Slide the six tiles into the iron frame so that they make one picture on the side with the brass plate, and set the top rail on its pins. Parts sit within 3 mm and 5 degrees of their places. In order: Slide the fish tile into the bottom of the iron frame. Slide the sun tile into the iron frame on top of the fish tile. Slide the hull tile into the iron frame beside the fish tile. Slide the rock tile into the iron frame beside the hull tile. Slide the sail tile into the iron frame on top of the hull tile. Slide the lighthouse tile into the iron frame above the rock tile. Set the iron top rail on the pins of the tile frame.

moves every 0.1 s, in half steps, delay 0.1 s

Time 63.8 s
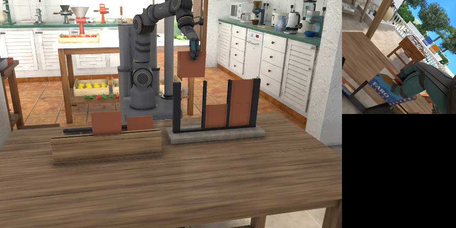C521 R522562547502600495523495403003t513529604i520545606m505545605e467538634

R498528499
R498526499
R498518499
R498510499
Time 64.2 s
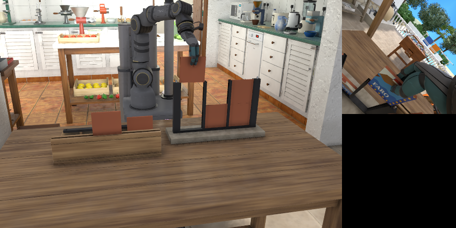C521 R522566546502600495523495403003t513529604i520545606m505545605e465538634

hold
Rt500512496m500496498
hold
hold
R498510499
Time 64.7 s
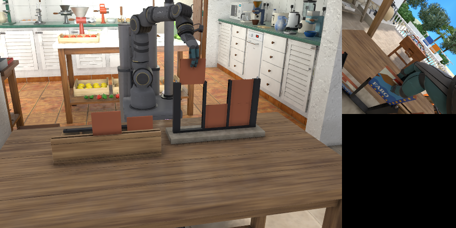C521 R522567547502600495523495403003t513529604i520545606m506545605e465538634

R499526497
R499556497
R499580497503502499500
R498602499
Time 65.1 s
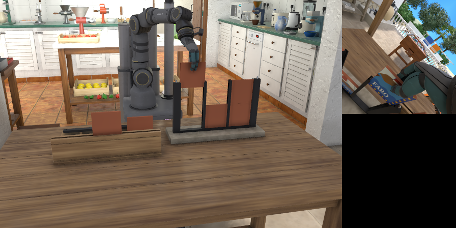C521 R522574546502600495523495403003t513529604i520545606m506545605e463538634

R498612499
R498618499
R498620499
R498620499
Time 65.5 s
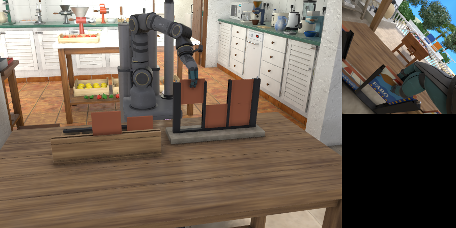C521 R522592546503600496522496403003t513529604i520545606m506545605e464538634

R498618499
R498606499
R498590499
R498564499
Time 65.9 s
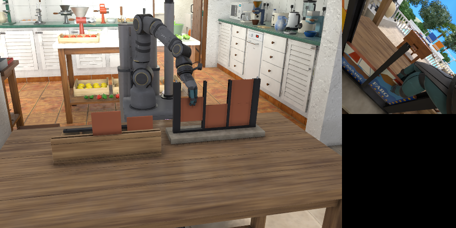C521 R522608546503600496522496403003t513529604i520545606m506545605e468538634

R498542499
R498522499
R498510499
hold
